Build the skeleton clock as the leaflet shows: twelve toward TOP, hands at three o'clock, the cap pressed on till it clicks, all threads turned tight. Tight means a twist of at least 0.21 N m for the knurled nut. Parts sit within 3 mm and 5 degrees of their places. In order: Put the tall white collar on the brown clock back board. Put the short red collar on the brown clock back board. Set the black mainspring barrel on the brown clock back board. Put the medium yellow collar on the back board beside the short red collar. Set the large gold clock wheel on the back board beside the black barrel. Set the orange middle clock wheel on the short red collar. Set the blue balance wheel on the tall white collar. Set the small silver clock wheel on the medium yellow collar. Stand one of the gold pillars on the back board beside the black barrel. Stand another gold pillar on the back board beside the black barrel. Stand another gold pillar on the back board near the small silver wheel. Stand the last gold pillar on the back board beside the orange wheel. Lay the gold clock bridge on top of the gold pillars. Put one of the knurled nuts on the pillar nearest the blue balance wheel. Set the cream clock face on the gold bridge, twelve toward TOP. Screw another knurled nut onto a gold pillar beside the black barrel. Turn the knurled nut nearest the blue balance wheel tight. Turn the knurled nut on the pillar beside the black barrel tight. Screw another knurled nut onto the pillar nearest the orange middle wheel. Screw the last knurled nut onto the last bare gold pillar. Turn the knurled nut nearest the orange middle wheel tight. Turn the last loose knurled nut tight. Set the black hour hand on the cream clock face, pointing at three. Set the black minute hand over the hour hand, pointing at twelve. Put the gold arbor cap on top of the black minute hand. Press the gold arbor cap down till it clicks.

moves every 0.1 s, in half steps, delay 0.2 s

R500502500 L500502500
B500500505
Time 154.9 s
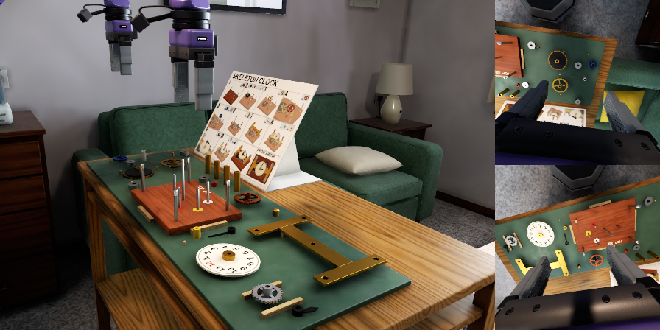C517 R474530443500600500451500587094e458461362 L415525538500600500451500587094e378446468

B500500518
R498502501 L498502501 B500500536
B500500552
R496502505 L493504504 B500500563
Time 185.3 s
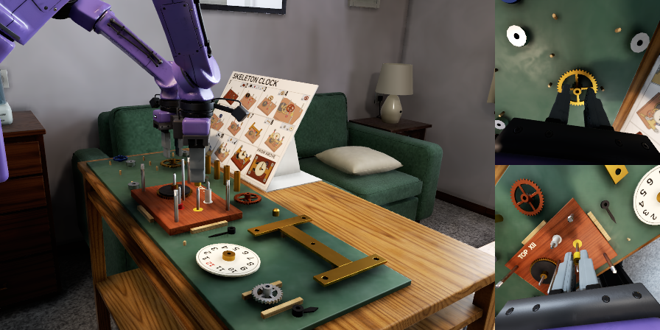C517 R475570454500600500504500400012e461461393 L448583540500600500585500553026e383479527

R500510500 L502516499
R500510500 L500514500
R500510500 L500516500
R500510500 L499514498
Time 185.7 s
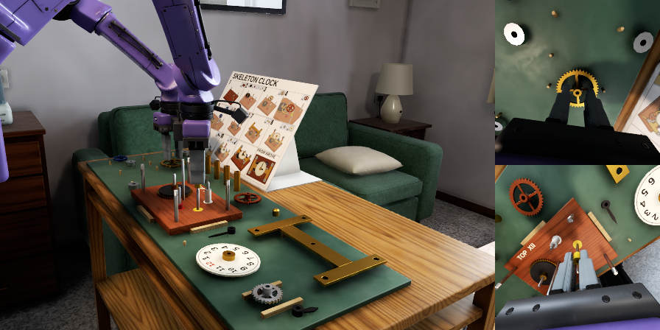C517 R475571454500600500504500400012e461462393 L448585540500600500584500554026e383480527

R500512500 L500514500
R500514500 L500510500
R500514500
R500516500
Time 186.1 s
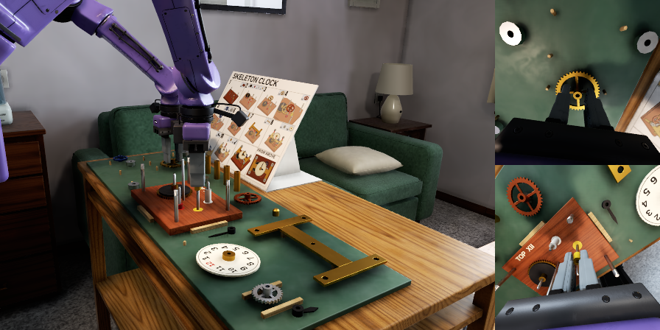C517 R475573454500600500504500400012e461462394 L448587540500600500584500554026e384481527

R500516500
R500518500
R500518500
R500518500
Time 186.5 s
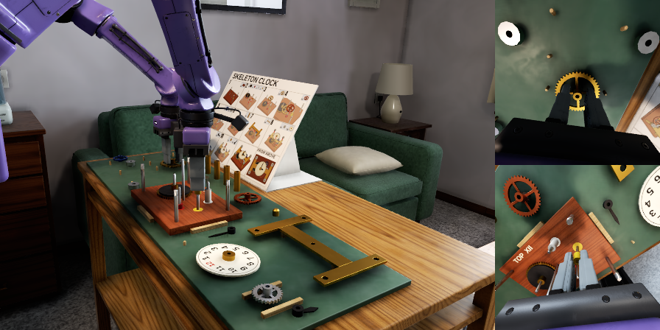C517 R475575454500600500504500400012e462464395 L448587540500600500584500554026e384481527

R500516500
R500516500
R500516500
R500518500
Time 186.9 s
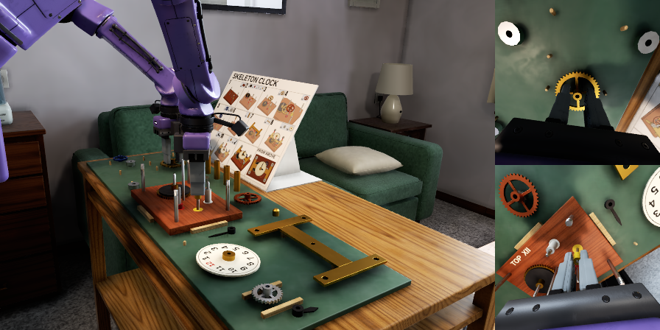C517 R476578454500600500504500400012e462465396 L448587540500600500584500554026e384481527

R500518500
R500516500
R500516500
R500516500
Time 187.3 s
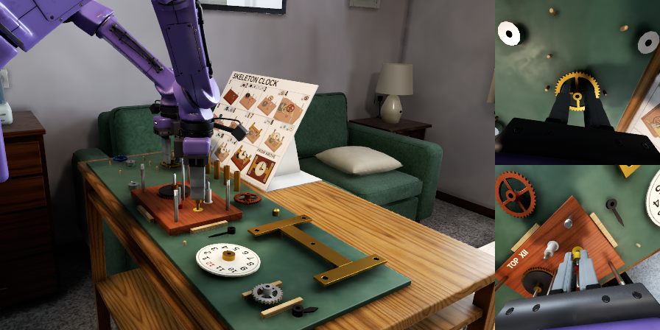C517 R476580454500600500504500400012e463466397 L448587540500600500584500554026e384481527

R500518500
R500518500
R500516500
R500512500
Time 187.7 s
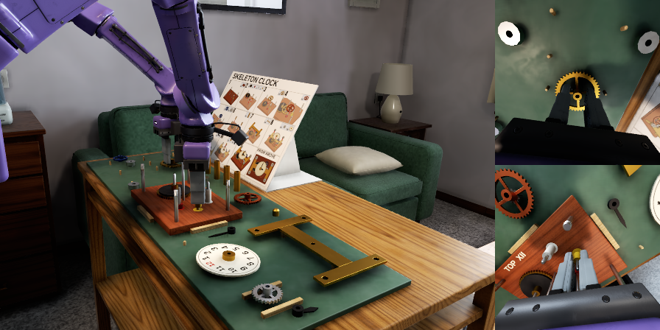C517 R476583454500600500504500400012e464468398 L448587540500600500584500554026e384481527

hold
hold
hold
R500504500500500500510 L500502500500500500474
hold
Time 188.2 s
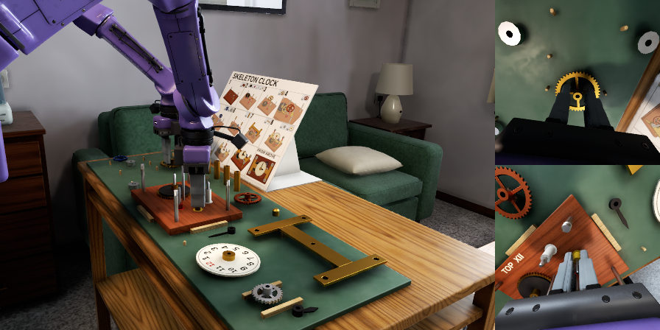C517 R476584454500600500504500400012e464468399 L448587540500600500584500554026e384481527

hold
hold
R499492498 L501494494
R499474498 L504476483500498500500
R504450500500504500500e486468478 L509458464500496500500
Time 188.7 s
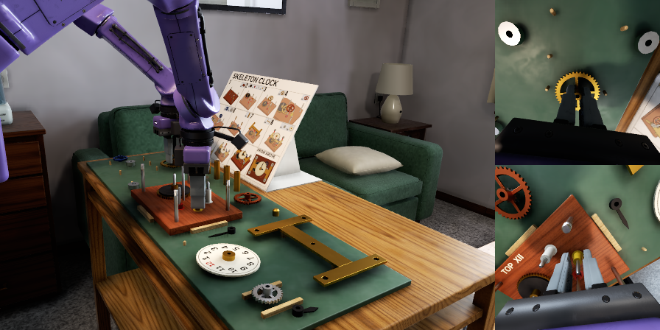C517 R476584454500600500504500400022e464468399 L448587540500600500584500554013e384481527

R515430502500508500500e484460470 L513444438500494500500
R535426504500516500500e487468471 L519438413500492500500
R558436507500526500500e497482476 L523436397500490500500
R578456509500534500500e506500487 L526434386500488500500
